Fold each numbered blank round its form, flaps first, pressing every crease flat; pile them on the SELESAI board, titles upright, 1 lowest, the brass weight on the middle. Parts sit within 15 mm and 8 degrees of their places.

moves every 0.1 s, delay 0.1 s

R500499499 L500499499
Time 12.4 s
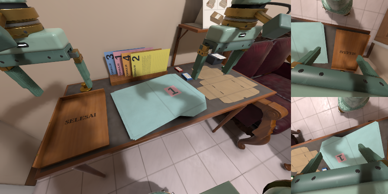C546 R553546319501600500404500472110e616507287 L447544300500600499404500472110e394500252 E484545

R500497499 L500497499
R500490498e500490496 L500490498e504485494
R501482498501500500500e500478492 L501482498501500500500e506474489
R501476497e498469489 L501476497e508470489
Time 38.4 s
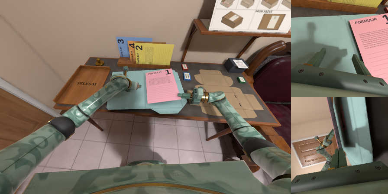C555 R552628342404516521517599501000e603599260 L481630367523574563594500466080e421593278 E497554

R500505500 L518496500
R500501500500500500511 L534494501
L542493501
R500500499500501498500 L543493501
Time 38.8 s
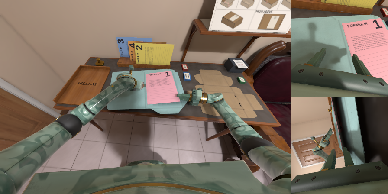C555 R551630342404516521517599500023e602599262 L491628368523574563594500466080e427593281 E497554

R500501500497503491500 L542492501
R500502501493505484500 L541494501
R500502501492506480500e513495491 L539504501500502500500
R500502501493506480500 L533515500500505500500
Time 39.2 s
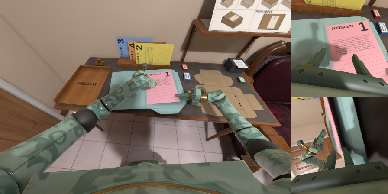C555 R551631343409534524533594493023e605598259 L510626369523574563594500465080e442590285 E497554

R500502501493506480500 L519518500500504500500
R501501500492505481500 L506516500
R507500500495503488500 L500513499
R513499499 L499510499
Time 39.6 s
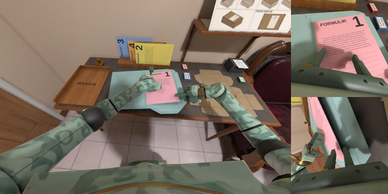C555 R552631343425561526557580480023e611594259 L517633369526574562592500461080e450588286 E497554

R517498494 L500508499
R519497486500500501491 L500507499
R520501473 L500505500
R518505463500499500496 L499506499
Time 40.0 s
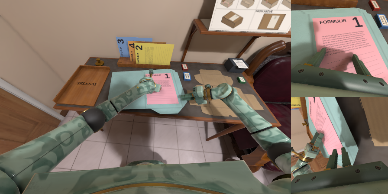C555 R560631339426561526558579480014e615591255 L517636369526574562592500461080e451589285 E497554

R512506466500496499500 L499507499
R505506474500492499500
R499506483500487498500
R495505488501484498500
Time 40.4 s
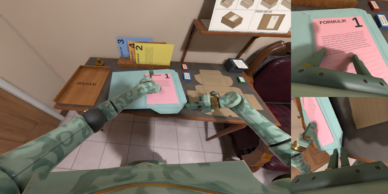C555 R564634325425563520561578485009e621588245 L517637370526573563592501461080e451589286 E497554

R494505490501484498500
R494505490501484497491
R494505491501484497500
R495504491500485497500
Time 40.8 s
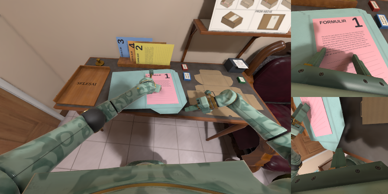C555 R562636321424565503565576502000e622586250 L517637370526573563592501461080e451589286 E497554

R497503495500490498500
hold
hold
R500499500
hold
